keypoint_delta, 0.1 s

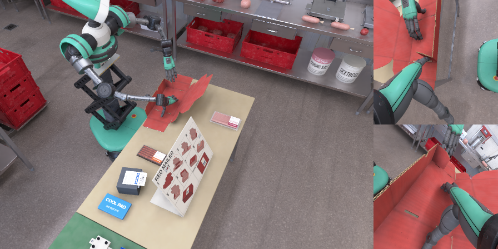R -120 1323 1251, 1 100 3, 38 -3 92, 96, tips 15 -37 105, 21 130 107, 4 131 108, -13 131 104, -31 124 85. L -138 1251 1563, -10 93 36, -25 -37 89, 96, tips 22 31 114, 25 -141 100, 3 -155 99, -18 -148 94, -38 -123 85. Base. Camera 2119, 1 77 64, 100 -1 0

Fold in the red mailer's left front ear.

R499517499497500498493502500t497508507i500500500m503483508r500499499l500501499 L502505474525500505497499499t500501499i503494492m501501501r500502504 B500500500
